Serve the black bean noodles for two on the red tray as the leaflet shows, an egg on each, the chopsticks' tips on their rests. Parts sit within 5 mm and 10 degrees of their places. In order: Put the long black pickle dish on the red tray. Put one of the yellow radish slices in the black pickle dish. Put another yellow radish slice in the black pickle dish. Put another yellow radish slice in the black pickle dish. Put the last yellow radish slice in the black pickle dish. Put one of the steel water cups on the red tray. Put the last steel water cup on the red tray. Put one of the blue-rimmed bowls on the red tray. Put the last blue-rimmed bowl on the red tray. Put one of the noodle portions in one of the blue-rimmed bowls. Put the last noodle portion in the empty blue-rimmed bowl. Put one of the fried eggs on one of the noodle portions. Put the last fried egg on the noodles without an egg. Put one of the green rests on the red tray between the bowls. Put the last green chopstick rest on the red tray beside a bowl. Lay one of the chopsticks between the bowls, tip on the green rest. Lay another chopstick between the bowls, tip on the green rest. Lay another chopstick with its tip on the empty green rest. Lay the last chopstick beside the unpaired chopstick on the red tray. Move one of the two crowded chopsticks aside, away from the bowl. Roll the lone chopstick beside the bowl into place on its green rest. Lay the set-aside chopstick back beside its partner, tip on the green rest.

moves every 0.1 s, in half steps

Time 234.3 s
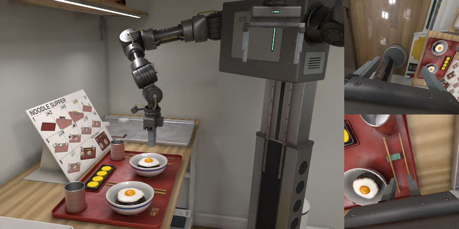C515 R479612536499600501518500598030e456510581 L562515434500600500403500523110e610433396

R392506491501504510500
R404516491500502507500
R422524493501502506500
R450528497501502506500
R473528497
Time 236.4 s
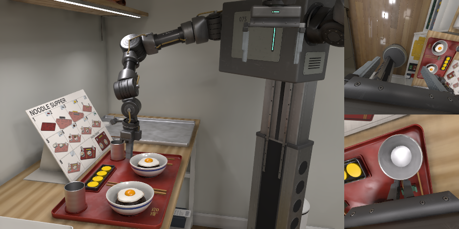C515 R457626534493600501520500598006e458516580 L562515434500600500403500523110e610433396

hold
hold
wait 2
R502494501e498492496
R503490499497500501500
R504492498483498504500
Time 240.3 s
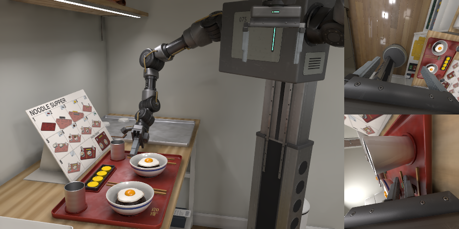C515 R461625535484554417503584554012e476531621 L562515434500600500403500523110e610433396

R502492511
R503490514506500499500
R505486518511500498500
R508484514519502496500
R510486511528502494500
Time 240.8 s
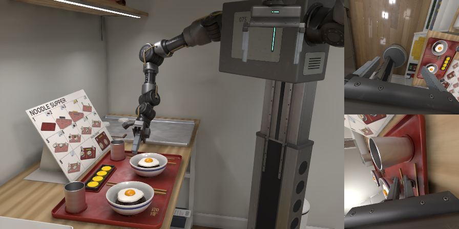C515 R462622539484562423505578562012e475525625 L562515434500600500403500523110e610433396

R510488506533502493500
R512492508536502492500
R517500506536500492500
R517506506537500490500
R518506505537500490500
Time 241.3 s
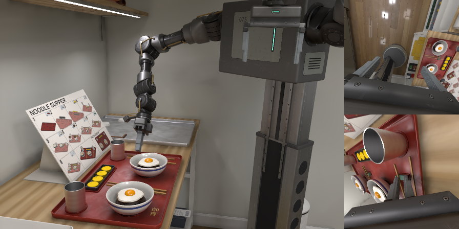C515 R466621541489585448511553584012e470517622 L562515434500600500403500523110e610433396

R518506505536502492500
R520506506536502492500e467486436
R521506504539500491500e465488425
R518504505539500491500e467492417
R518504505536500492500
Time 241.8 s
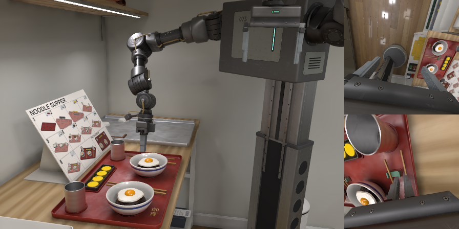C515 R471622542495597478514522596012e462514606 L562515434500600500403500523110e610433396

R517504504533500493500
R517504504530500493500
R512502503525502494500
R508502503517502496500
R504500500508500498500
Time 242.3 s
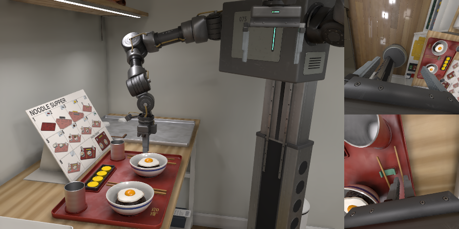C515 R474623543499600499515501599012e458514590 L562515434500600500403500523110e610433396

hold
hold
hold
R515502498
R531504496
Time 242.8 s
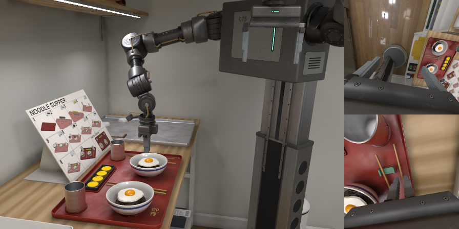C515 R476623543500600500515500599012e458514588 L562515434500600500403500523110e610433396

R539504494
R537506495
R523518498
R510526499
R500522500
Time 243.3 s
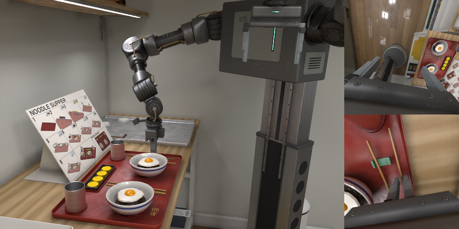C515 R483627542500600500515500599012e459519585 L562515434500600500403500523110e610433396

R499514502
R500506500
R501504498
hold
R500502500
R500500500500500500494
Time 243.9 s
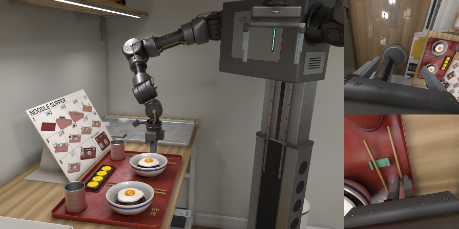C515 R483629542500600500515500599012e459520585 L562515434500600500403500523110e610433396

hold
R500500500
hold
hold
hold
R500488500
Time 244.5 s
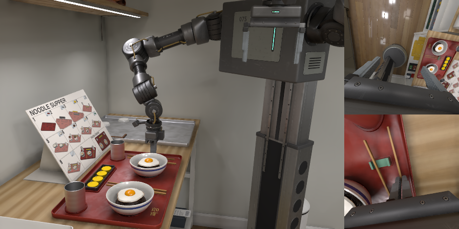C515 R483629542500600500515500599005e459520585 L562515434500600500403500523110e610433396

R500474500
R502462494493500503500e492472512
R503458488487500506500
R507468481479500508500
R509484475474500507500
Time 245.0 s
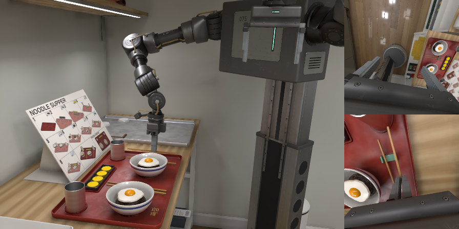C515 R483620539496599491515510598005e459515590 L562515434500600500403500523110e610433396

R508500477476498508500
R504508479477498509500
R504516486484500506500
R503520492491500504500
R501516498
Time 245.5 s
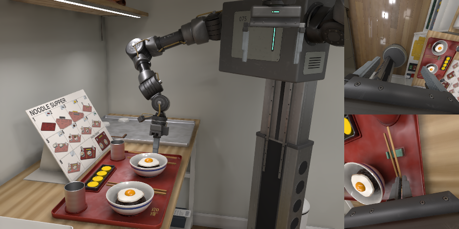C515 R485623535490596474513527595005e462520598 L562515434500600500403500523110e610433396

R500506500497500501500
hold
hold
R502508501
R502516501
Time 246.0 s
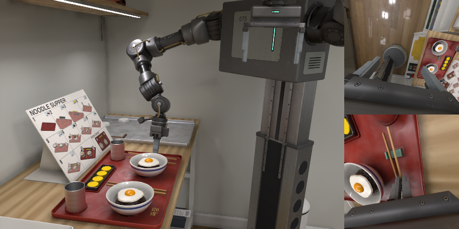C515 R485625535490596473513528595005e462521600 L562515434500600500403500523110e610433396

R500516500
R500512500500500500504
R500508500
hold
hold
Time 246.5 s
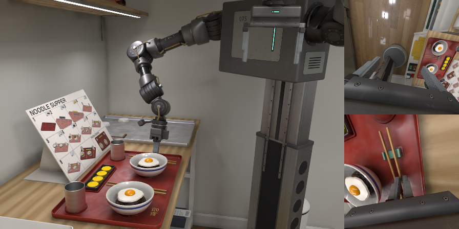C515 R485627535490596473513528595008e463523599 L562515434500600500403500523110e610433396

hold
hold
hold
R500484500
R500464500
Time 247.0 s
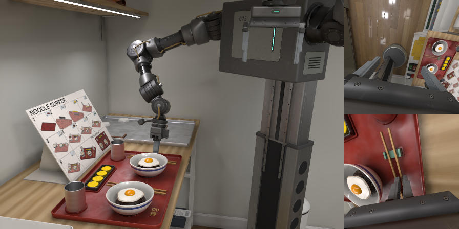C515 R485625535490596473513528595008e463523599 L562515434500600500403500523110e610433396

R500440500
R501420498e482446498
R497404493
R491396487503500499540
R483398475507500500540
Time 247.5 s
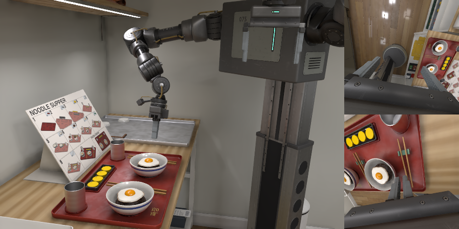C515 R483601533490596474513527595008e458508599 L562515434500600500403500523110e610433396

R474406460509500501540
R462424440512500500540e480418409
R450442426514500500540e486430396
R443462414518502502540 Le501500503
R442480413518502502540
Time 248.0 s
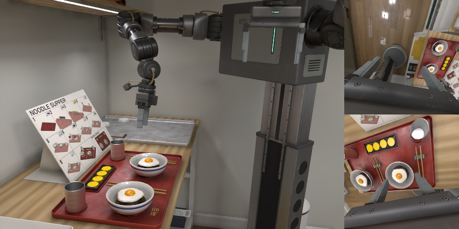C515 R471585515489598486514516598077e454490577 L562515434500600500403500523110e611434397

R439492409516502501540
R442502413516502501500
R446500418515502502500
R452500427513500501500
R465500447509500501500
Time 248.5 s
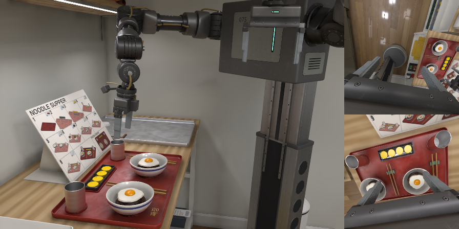C515 R457585494489599500515502599110e458488549 L562515434500600500403500523110e610433396

R476498463506500502500
R487500483
hold
hold
hold
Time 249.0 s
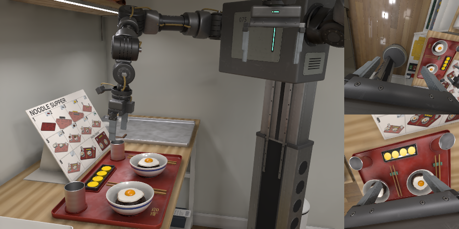C515 R455585490488599502515500599110e461488543 L562515434500600500403500523110e611433396

hold
hold
hold
hold
hold
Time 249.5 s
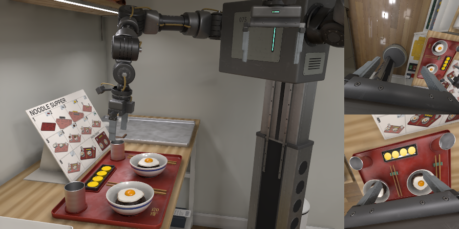C515 R455585490488599501515500599110e460488543 L562515434500600500403500523110e611433396

hold
hold
hold
hold
hold
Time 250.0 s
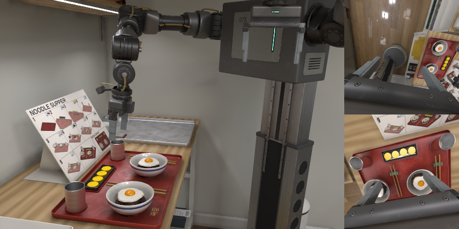C515 R455585490488599501515500599110e460488543 L562515434500600500403500523110e611433396

done
